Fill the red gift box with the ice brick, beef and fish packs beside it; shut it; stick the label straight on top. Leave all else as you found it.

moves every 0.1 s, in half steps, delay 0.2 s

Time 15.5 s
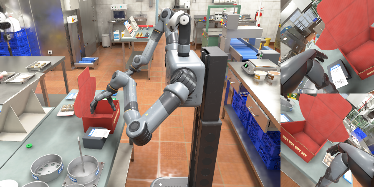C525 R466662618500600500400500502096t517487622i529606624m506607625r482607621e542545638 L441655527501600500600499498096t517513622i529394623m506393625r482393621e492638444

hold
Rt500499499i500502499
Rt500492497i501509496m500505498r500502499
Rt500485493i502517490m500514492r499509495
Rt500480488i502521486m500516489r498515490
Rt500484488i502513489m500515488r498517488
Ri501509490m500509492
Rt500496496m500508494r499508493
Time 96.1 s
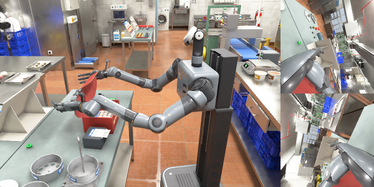C525 R397640622446479418419539544096t517464607i532630606m506632608r480630604e525678656 L389639543464479591588461527096t517537606i532370606m506369608r480370604e515659489

R536504454518504501500 L543502544483496506500
R530506453518506501500 L537506547485496506500
R523506448519508503500 L531506550485494506500
R519504447517508504500 L527506551485492508500
R514504443515506504500 L524506555487492508500e512528541
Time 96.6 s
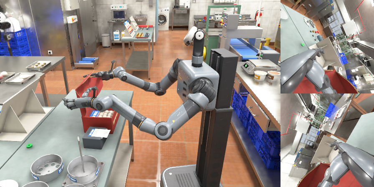C525 R407641612443493418421530553096t517464607i532630606m506632608r480630604e531683653 L401641551460493592588470536096t517537606i532370606m506369608r480370604e523669489

R508504444513508504500 L518506556489492506500
R506506443511508507500 L516506554489492506500e504516540
R505512449511508505500 L513514547491492507500e506514529
R505520463509510505500 L511522533493490507500e511516521
R512530482505512505500 L514532516497490507500e520522515
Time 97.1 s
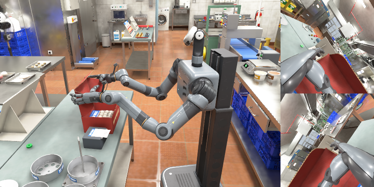C525 R411642598437502423424519563096t517464607i532630606m506632608r480630604e531688641 L408642564454503589587481546096t517537606i532370606m506369608r480370604e525676499

R518540497503512506500e540524470 L518538499499488506500e530530510
R523540505501514508500e548524479 L523542493499486508500e538534513
R527540506501516510500e550522485 L527542490499486510500e545536516
R529540504502512512500e551518491 L527544492499488510500e546534514
R526540500502508512500e552518484 L525544494499492510500e547534520
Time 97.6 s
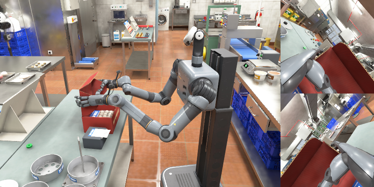C525 R415651594428503431431511572096t517464607i532630606m506632608r480630604e539694632 L412650567444503583582489556096t517537606i532370606m506369608r480370604e531682503

R522538499503504510500 L522542497501498510500e546532526
R516534500503502508500 L516536498501500508500
R510522501t500499499 L508526499501500506500
R507510503 L500514498
R510500513 L498508498
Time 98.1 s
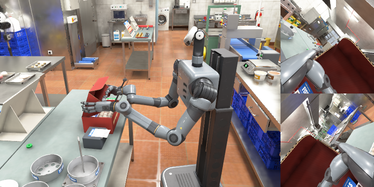C525 R422660595423498436436503577096t517464607i532630606m506632608r480630604e551698628 L419659565438499579578497562096t517537606i532370606m506369608r480370604e543690507

R516492530t500498499
R522488555t500499500 L496504499
R525488579e528492571
R524492598e532484586
R517494605e532478584 Lt501500500
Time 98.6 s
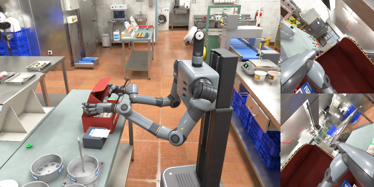C525 R426659601423498436436503577096t517463607i532630606m506632608r480630604e556698633 L420661565438498578578498562096t517537606i532370606m506369608r480370604e545691508

R510496583e525480563
R506498554e516486540
R502498526
hold
Lt499500500
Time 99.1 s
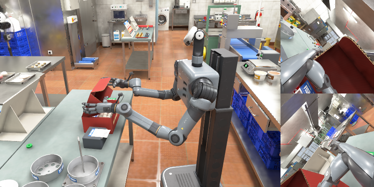C525 R431658625423498436436503577096t517464608i532630606m506632608r480630604e564693652 L420661565438498579579498562096t518537606i532370606m506369608r480370604e545691508

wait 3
R498502500
hold
R498502500
hold
hold
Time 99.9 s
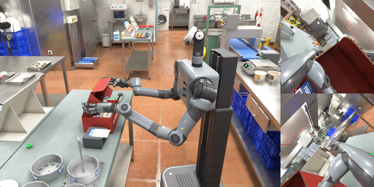C525 R431658625423498436436503577096t517464608i532630606m506632608r480630604e564693652 L420661565438498578578498562096t517537606i532370606m506369608r480370604e545691508

R493498497503492495500
R491492493508484487500
R486486490512474474500e462420615
R482482484517466465500e446392619
R479480479523462460500e434372606
R480480475524458458500e428346593
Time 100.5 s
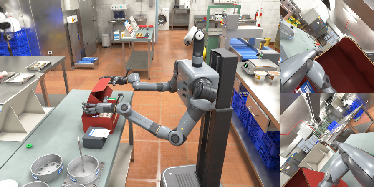C525 R429656623434512426426507567096t517464608i532630606m506632608r480630604e559684667 L420661565438498578579498562096t517537606i532370606m506369608r480370604e545691508

R480482475525458462500
R479482481524458470500
R482482484524454486500e443400510
R484484486523450505500e454460492
R486488486521446517500e455500480
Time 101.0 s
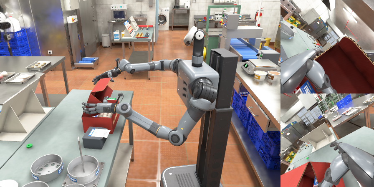C525 R425651617475544414410522537096t517464608i532630606m506631608r480630604e541646688 L420661565438498578578498562096t517537606i532370606m506369608r480370604e545691508

R488492486518444524500
R488492484516444526500
R487492482516446528500
R489490481518444528500
R489492481518444528500
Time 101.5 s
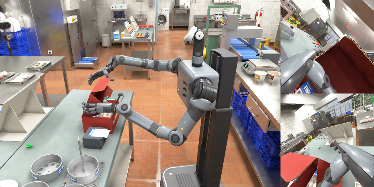C525 R423649612509558419401502490096t517464608i532630606m506631608r480630604e528644683 L420661565438498578578498562096t517537606i532370606m506369608r480370604e545691508

R489492479516444528500
R491492479516446528500
R497494480516450526500
R503500479515454522500
R517506477510468515500 L495502497
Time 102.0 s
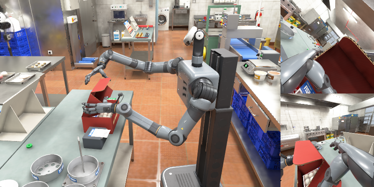C525 R422647608530574440422483440096t517464608i532630606m506631608r480630604e510644669 L420661565438498578578498562096t517537606i532370606m506369608r480370604e545691508

R533514475505482509500 L497502494
R538518482 L503498481
R535516489 L507492467
R527512492 L509488438
R520506495 L507488410e513490419
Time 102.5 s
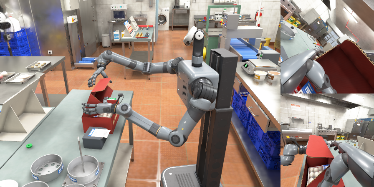C525 R429650603533581452438480424096t517464608i532630606m506631608r480630604e507644665 L420660562438498579579498562096t517537606i532370606m506369608r480370604e545691506

R516506496 L503488393498502500500e510478400
R514508496502498500500 L499490391494504499500e509466396
R516518498i500498502 L504486415482506499500e502444385
R522528497 L511480448465510499500e493418378
R526536498500500502500 L517476477453514497500e481392381
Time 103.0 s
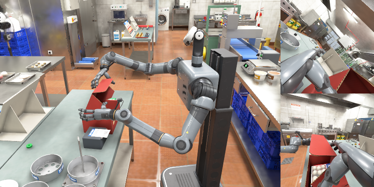C525 R434652602533581452438481424096t517464608i532631605m506631608r480630604e511647669 L422658538440501580580500560096t517537606i532370606m506369608r480370604e548687485

R526540498e529516520 L522474497445518494500
R528542498i500496503 L525476505440518492500
R526542498 L525476505441516494500
R522540499500498502500 L526480512439514495500
R516534500501498504500i499496503 L529486522439514495500
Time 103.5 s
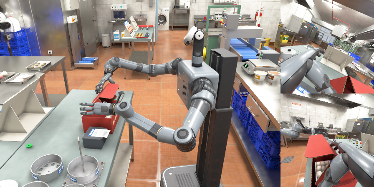C525 R441662601532582452438480424096t517464608i532631605m506631608r480630604e518651673 L428653535452542577588522543096t517537606i532370606m506369608r480370604e543656455

R506526501503500506500 L537494533437512497500
R500520502503500506500 L543502544437510499500
R498518500501500506500m500499500 L544506552437508499500
R496518501501500508500i500497502e504508499 L544508556437508499500e447452536
R494516501503500508500e504502501 L540512557439508499500
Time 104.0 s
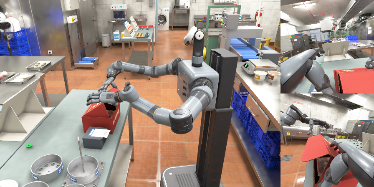C525 R443669600528583453440477424096t517464608i532630606m506632608r480630604e523655675 L438653542461580545592537515096t517537606i532370606m506369608r480370604e536629451

R496514501503500506500 L539516559445506498500
R496512501 L533528560464504499500
R498508500500500502500 L527540561480504499500
L519548560490502499500
L514548559e464528548
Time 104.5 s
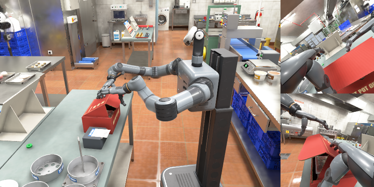C525 R442673601523585453441474423096t517464608i532629607m506631607r480630604e524656675 L449659557462592506592538491096t517537606i532370606m506369608r480370604e521621463

L510540545e473518538
L508526529
L504512514
hold
Ri500499501 L500500500
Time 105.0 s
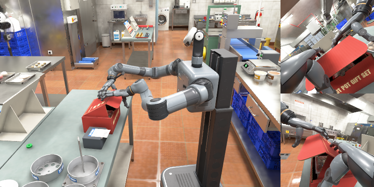C525 R442673601523585453441473423096t517464608i532629607m506631607r480630604e524657675 L452669569462593504592538490096t517537606i532370606m506369608r480370604e513627474

hold
hold
Ri500499500 L494498501
R502500498502502500500 L488496500500502498500
R506500497 L478494499499502496500
R508500497500502500500 L470496500500502498500
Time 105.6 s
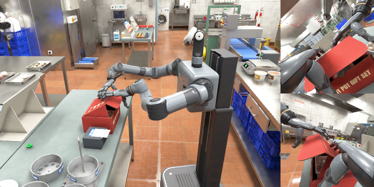C525 R442673601523585453441474424096t517464608i532629607m506631607r480630604e524657675 L452669569463593504592538490096t517537606i532370606m506369608r480370604e513627475

R506500497500502500500 L470506502500502502500
Ri500499501 L472516502501502508500
R504502499i500499501 L472514500503502518500
L472506500503500524500
L470498502504500528500e499516506
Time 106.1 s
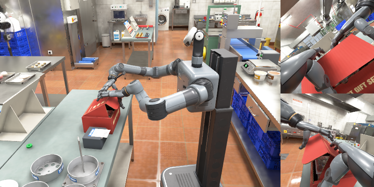C525 R443673600522585453439474425096t517464608i532630606m506632607r480630604e525657676 L444670570460592505591540488096t517537606i532370606m506369608r480370604e512628476

L468488505504500530500
L466484505504500528500
R502504498i500498502 L468488505502500526500
R504510497501500506500m500498501 L476488503502500526500
R506518497502500512500i500497502 L488488500504500528500
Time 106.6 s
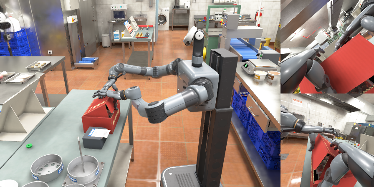C525 R443673600522585453439474425096t517464608i532631606m506632607r480630604e526657676 L435667571438578508578562490096t517537606i532370606m506369608r480370604e512633478

R508528499505498520500 L504486497504502528500e504510497
R510536499506498525500m500498502 L516486498504502526500
R508542499506498529500 L520490497503500520500
R506544499504498530500i499496503 L520492497502500514500
R504542497506498525500 L522490497501500508500
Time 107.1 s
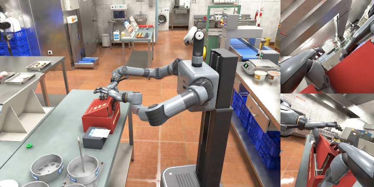C525 R444679600507589454444465425096t517464608i532631605m506632607r480630604e531659678 L435663571421561510560579492096t517537606i532370606m506369608r480370604e512637478

R504538497505500523500i499495504 L523488495
R500528500505500520500m500498501 L530486496
R500522500504500516500 L534482497499500496500e505488489
R498520500502500514500i500498501 L530482496499500494500e503484492
R498522500502500512500m500499500 L524484497499498494500
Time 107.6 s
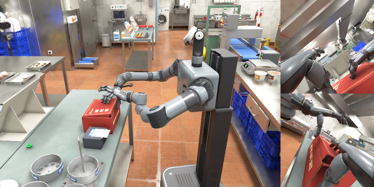C525 R444688600487589457453456423096t517464608i532629607m506630608r480630604e538665678 L442660570419557511557582492096t517537606i532370606m506369608r480370604e514638475

R498522500503500510500i500499501 L516488500
R500524500503500506500i500499501 L508494499
R498520500501500504500
R498514500i500499500m500499500 L500500500
Rm500499500
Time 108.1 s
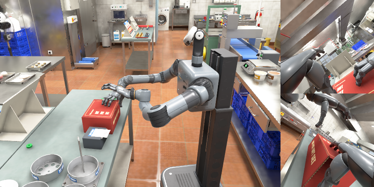C525 R443693600478588458457453423096t517464608i532629607m506631608r480630604e541668678 L446657569420560510559580492096t517537606i532370606m506369608r480370604e515636473

R500506500502500500500i500499501m500499501
Ri500499501
L500500500
Rm500498502 Lt500498501i500504503m500503502r500502502
R500496500 L499492494t500494506i499509507m500508507r501508507
R500486502m500497502r500500499 L498484488500502498500t500489509i498513510m500512510r501512510
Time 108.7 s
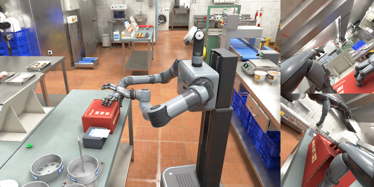C525 R443694600477588458458452423096t517464608i532630606m506632607r480631604e542669677 L447657569420560510559580492096t517537606i532370606m506369608r480370604e515636473

R495470509504500501500 L496484474499502494500t500489508i499512509m500512509r501512509
R488456516507498503500i500501499m500499500 L496492456499500490500t500488507i499512508m500513509r501513508
R472452528513498508500i500501499m500501499 L495510436499500482500t500491504i499512507m500513507r501513507e536474452
R452456543520496515500r500500501 L493528420499500476500t500494503i499511506m500513505r501512505e548472443
R434464558527496522500 L489544411496502474500t500496501i499511504m500513502r501510503e556472441
